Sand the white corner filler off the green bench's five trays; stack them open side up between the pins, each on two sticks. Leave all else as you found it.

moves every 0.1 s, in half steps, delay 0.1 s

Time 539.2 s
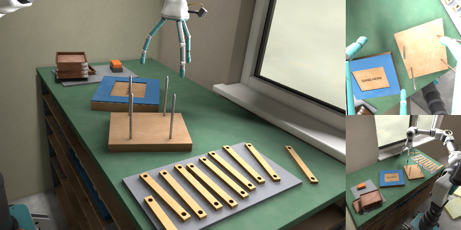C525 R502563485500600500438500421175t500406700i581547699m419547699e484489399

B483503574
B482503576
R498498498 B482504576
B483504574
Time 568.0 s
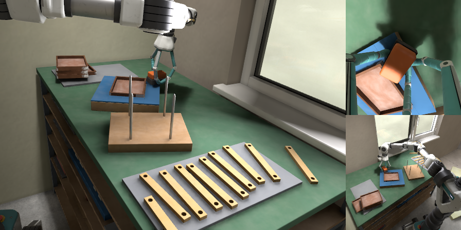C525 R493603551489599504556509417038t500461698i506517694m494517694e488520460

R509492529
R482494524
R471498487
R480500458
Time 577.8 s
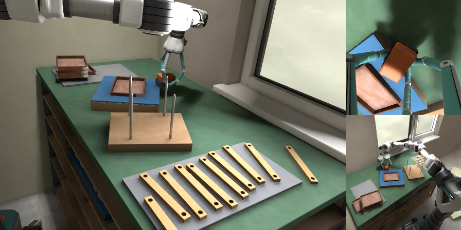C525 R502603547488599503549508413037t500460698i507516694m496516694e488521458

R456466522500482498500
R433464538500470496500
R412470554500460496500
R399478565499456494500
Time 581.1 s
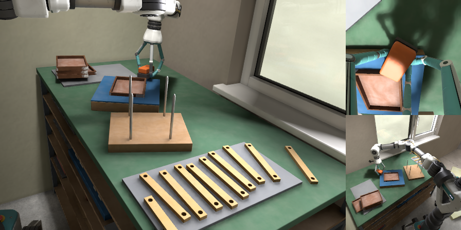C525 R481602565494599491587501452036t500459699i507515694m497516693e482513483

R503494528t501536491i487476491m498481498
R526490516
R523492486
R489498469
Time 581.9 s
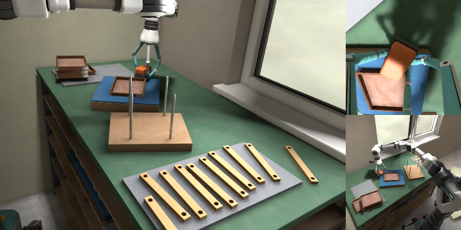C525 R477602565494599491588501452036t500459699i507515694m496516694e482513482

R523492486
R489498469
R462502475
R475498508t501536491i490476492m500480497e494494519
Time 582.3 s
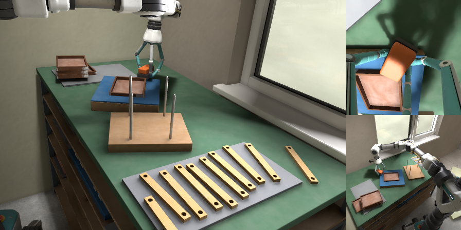C525 R481602565494599491588501452036t500459699i506516694m496516694e482513483

R504494528e484486542
R528488516
R525492486
R491498469
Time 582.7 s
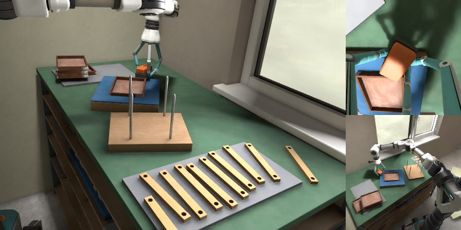C525 R479602568494599491588501452036t500459699i505515694m495516694e481512485

R461502473
R474500506t500535491i489482493m510482493
R504494528
R528490516
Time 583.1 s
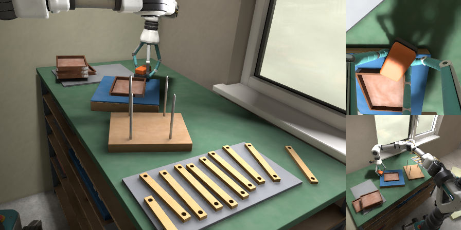C525 R477602565494599491588501452036t500459699i506516694m495516694e482513482

R523492486
R489498469
R461502473i489480493m508480494
R474500506
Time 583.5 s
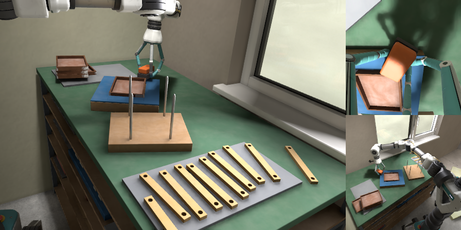C525 R481602565494599491587501452037t500460698i505516694m496516693e482513483

R504494528t500534492i486479491m504479495
R526490516
R523492486
R489498469
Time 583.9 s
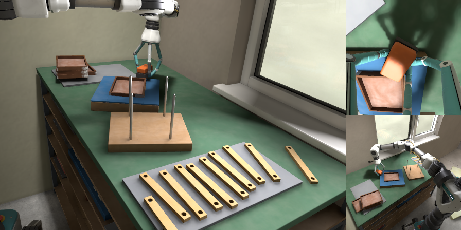C525 R480602568494599491588501452037t500460698i506516694m497517693e481512485

R459502474
R454502506
R464498529
R462494529504496500500
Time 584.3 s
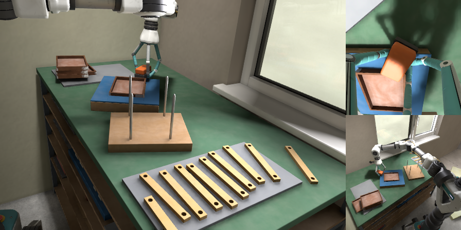C525 R477602565494599491588501452037t500460698i506516694m497517693e482513482

R449494511506492497500i488479493m506479495
R431494492510488497500
R428494482510488497500
R445494487508490499500
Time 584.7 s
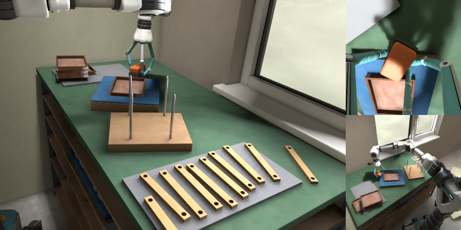C525 R469602568495600493589501455037t500460698i505516694m496517693e481513485

hold
hold
hold
Ri489479492m506478494
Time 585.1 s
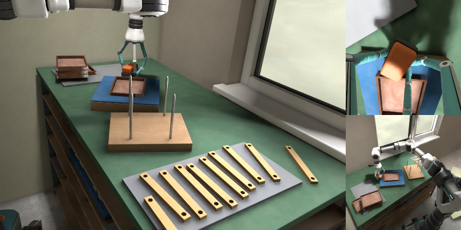C525 R463602567496600497591502459037t500460698i505516694m496517693e482513483

hold
hold
hold
R500498496
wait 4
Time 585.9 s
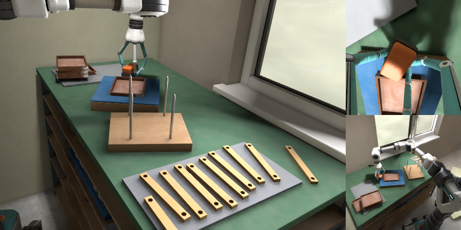C525 R463602567496600497591503459037t500460698i505516694m496516693e482513482

R530494501494508503500e493492517
R565494506486514505500e487492533
R593494512481520508500e478488548
R597496509481522508500i489478492m505477495
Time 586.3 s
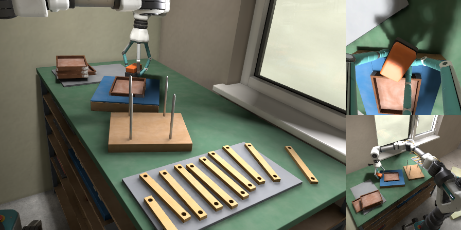C525 R469602567494599492589502455037t500460698i505516694m496516693e481512484

R575492489486516505500
R543492466
R496498460
R463502473
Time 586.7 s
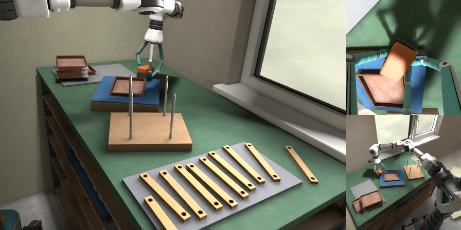C525 R481602565489598485585501447036t500460698i505516694m496516693e479512488

R474500504
R504494526i487480491m502478495
R525490512
R521492486i489479491m505477494
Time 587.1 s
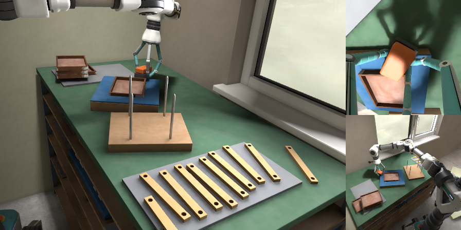C525 R479602566490598485585501447036t500459699i505516694m496516694e480512488

R489500467
R463504473
R474500506
R506494526i487480492m501478496
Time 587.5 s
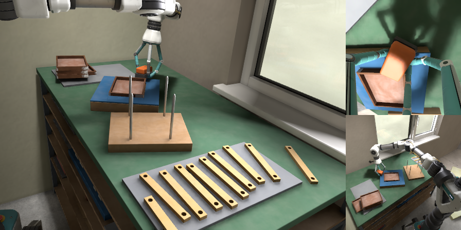C525 R478602564490598486585501447036t500459699i507515694m498515693e481513486

R525490514
R521492486
R489498469i490479493m505477495
R464502475
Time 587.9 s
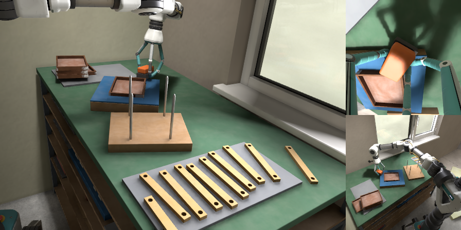C525 R481602565490598485585501447036t500459699i505516693m495516693e480512488

R474500506
R506496526i489480492m502478496e480490544
R525490514
R523490486i490479492m504477495
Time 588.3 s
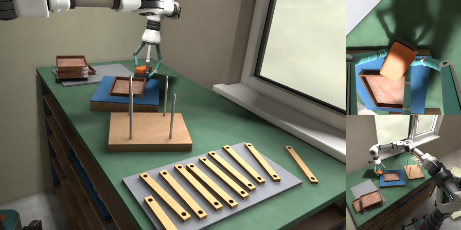C525 R478602566490598485585501447036t500459699i505515694m496516694e480512488

R489498469
R463502473
R475500508
R506494528
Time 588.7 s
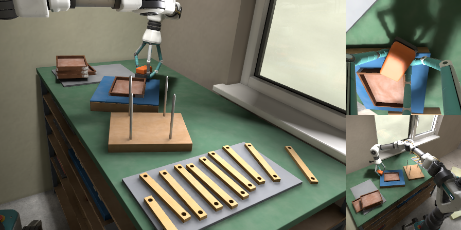C525 R477602564490598486585501447036t500459699i506515694m497515693e481512486

R525490514
R521492486
R489498469
R463502473
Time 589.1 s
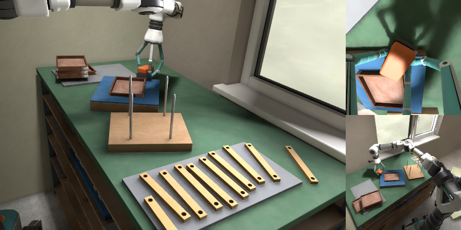C525 R480602565490598485585501447036t500459699i505515694m496515694e479512488

R475498508
R506494528m502477495
R527490514
R523492486
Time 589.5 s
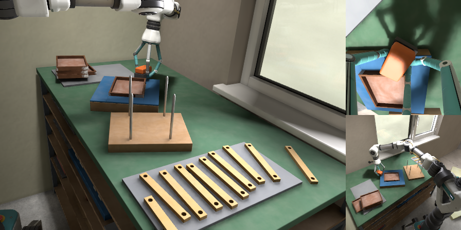C525 R478602566490598485585501447036t500459699i505515694m496515694e480512488

R489500467
R462502475
R475500508
R506494528
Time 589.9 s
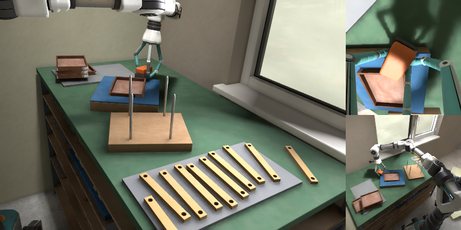C525 R477602564490598486585501447036t500459699i506515694m496515693e481513486

R527490514
R523492486
R489498467
R459502474
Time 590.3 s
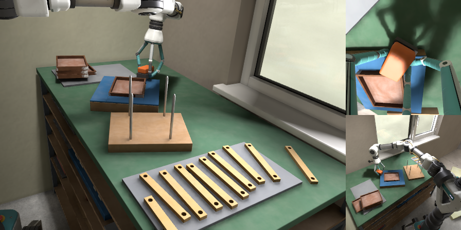C525 R481602565490598485585501447036t500459699i505515694m496515693e479512488

R454500506e494494519
R460498528500498500500t501536491m501477496e481488538
R438492524510490495500
R408492504519480492500
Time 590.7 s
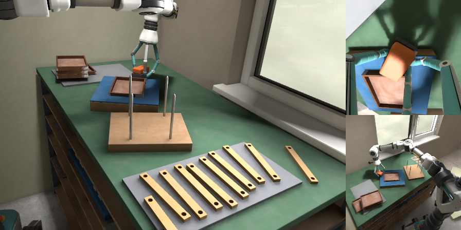C525 R474602566490598486585501448036t500459699i505515694m495515694e480512488

R413494488519480492500
hold
hold
hold
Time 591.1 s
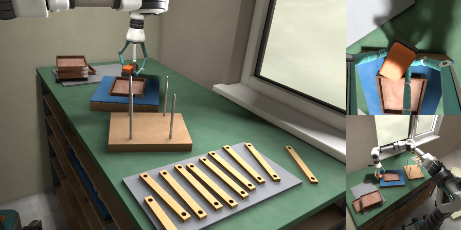C525 R463602566495600494590502456036t500459699i505515694m495515694e481512484

R498496498
hold
R516496501496504502500
R551496505490508505500i492479493
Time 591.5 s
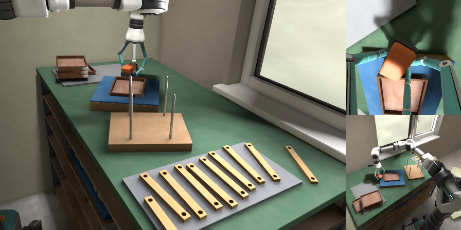C525 R463602567495600494590502456036t500459699i505515694m495515694e481512484

R581496509485514507500
R599494511483516508500
R590494498485514507500
R562494474
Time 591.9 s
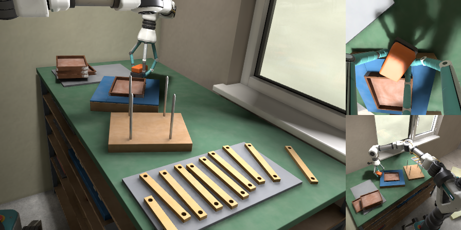C525 R475602568490598486586502449036t500459699i505515694m495515694e479512488

R519496460
R475500462500502500500
R465500489
R490498521
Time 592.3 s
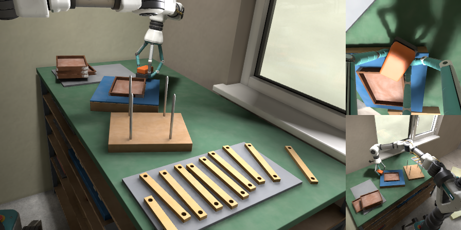C525 R479602564488598484585502447036t500458699i507515694m497515693e480513487

R518494522i489479492m499477496
R528490499
R508496473i491479493m502476496
R471500466i490482493m510482493
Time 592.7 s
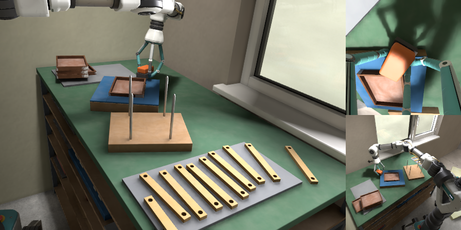C525 R481602566488598483585502447036t500459699i504515694m494515694e479512490

R465502489
R490498521
R518492524i487481492m506481494
R528490499
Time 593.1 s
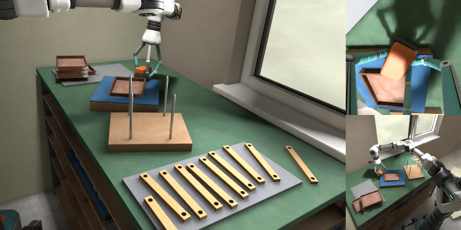C525 R478602565488598484585502447037t500460698i506516694m497516693e480513488

R508496473
R471500466
R465500489
R490496521m506480495
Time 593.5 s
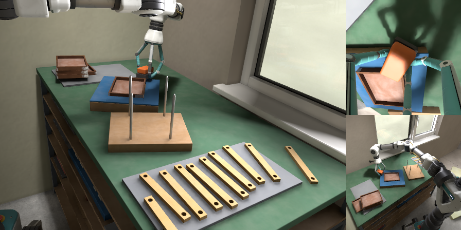C525 R478602564488598484585502447036t500459698i506516694m497516693e480513487

R518492522
R528490499
R508496475
R473502466
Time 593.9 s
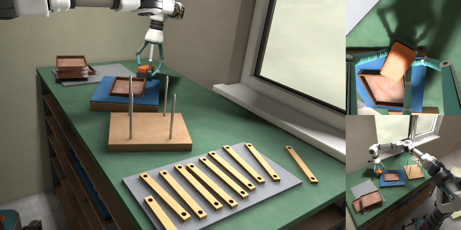C525 R480602566488598483585502447037t500460698i505516694m496516693e479513490

R465502489
R490496521
R518492524m504479495
R528490499
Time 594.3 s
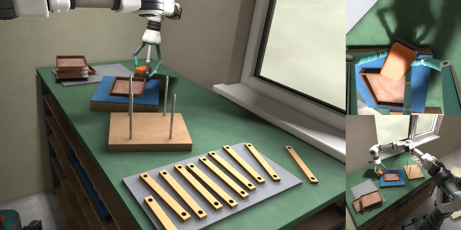C525 R478602565488598484585502447037t500460698i505516694m496516693e480513487

R508496473m506479494
R473502466
R455502490e502496496
R460500520
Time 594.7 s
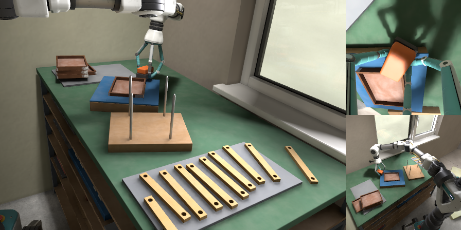C525 R479602564488598484585502447036t500459698i506516694m497516693e480514487

R464492529504496498500
R454488522511490493500
R436490502519482490500
R425490487523480488500
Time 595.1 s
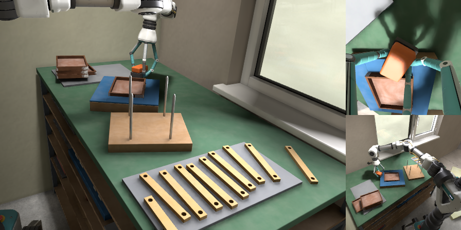C525 R472602568490599487586502450037t500460698i505516694m496516693e479512489

R434490484521482492500
R457492490514488495500
R479496494
hold
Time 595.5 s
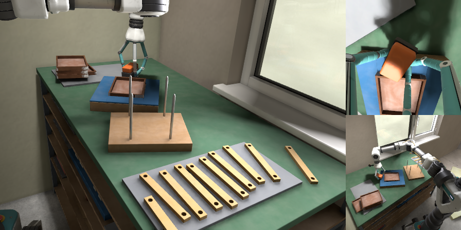C525 R463601566496600497591502458037t500460698i505516693m496516693e482513482

hold
hold
R532496501492508505500
R567498506483516510500i489480492m506478495
R597498509477522512500
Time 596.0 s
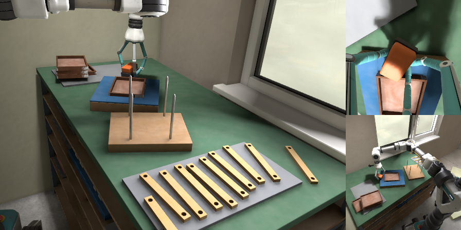C525 R463602566496600496591502458037t500460698i505516693m496516693e482513482

R601500507477522512500
R577496487485516507500
R543496466
R494498460
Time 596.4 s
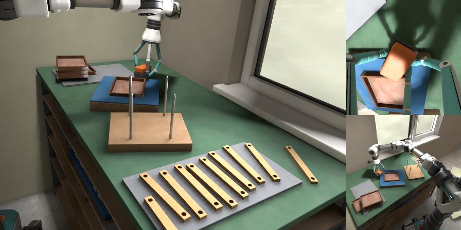C525 R478602567487598484585502447036t500460698i505516693m496516693e479513490

R461502473e509498483
R474500504
R506494526i487481492m503479496
R527490512
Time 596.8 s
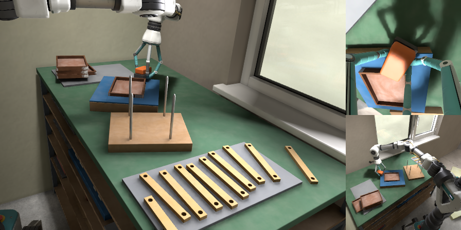C525 R477602563487598484584502446036t500459698i505516694m496516693e480513486

R521494486i489480492m505478494
R489500469
R462502475
R474498506
